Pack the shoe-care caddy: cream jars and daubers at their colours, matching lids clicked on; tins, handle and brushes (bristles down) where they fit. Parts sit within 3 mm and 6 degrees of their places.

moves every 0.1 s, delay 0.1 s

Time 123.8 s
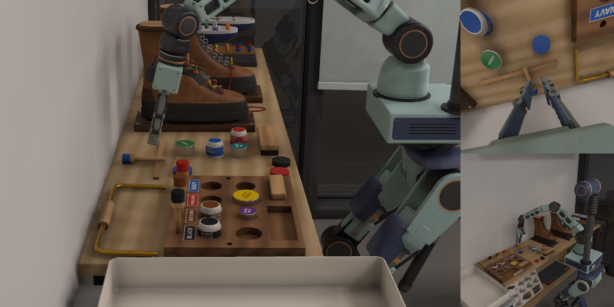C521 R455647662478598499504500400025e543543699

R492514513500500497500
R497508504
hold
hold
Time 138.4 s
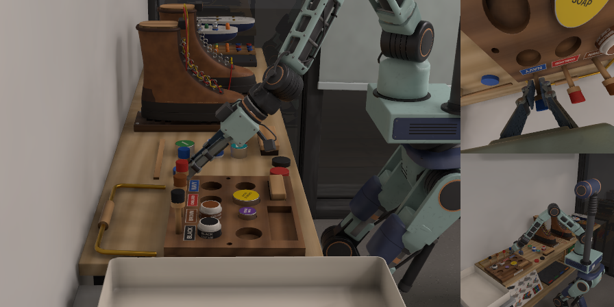C521 R480651617430571499502501400019e573536657

R519484500
R525481503500501499500
R522486517499503494500
R515496533498505489500
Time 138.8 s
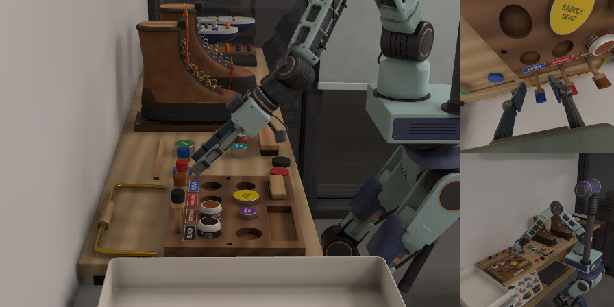C521 R487645618430572499502500400058e578530661

R507501542497507486500
R503501545497508484500
R501501545498508484500
R500501546498507484500
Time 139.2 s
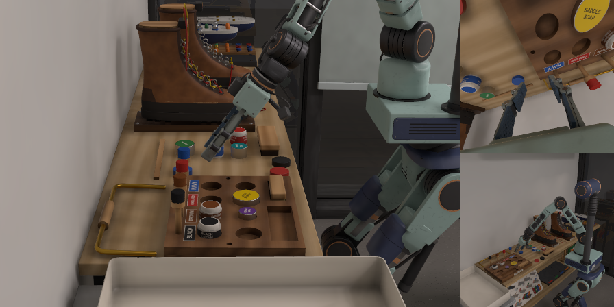C521 R492644634445583502492497400058e576523675

R500501545497507484500
R500500546497508484500
R500500546497508484500
R500500545497508484500
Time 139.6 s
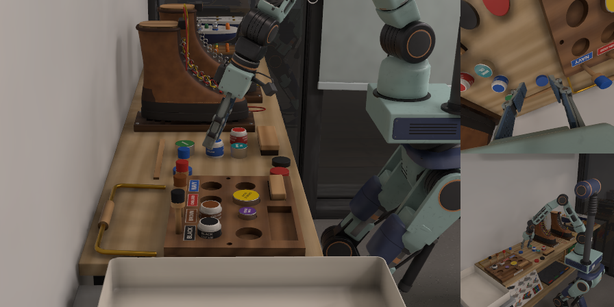C521 R492644654466594504480497402058e569521691

R500501544497507484500e483507533
R500501544497507484500
R500503540498506486500
R500506530499505490500
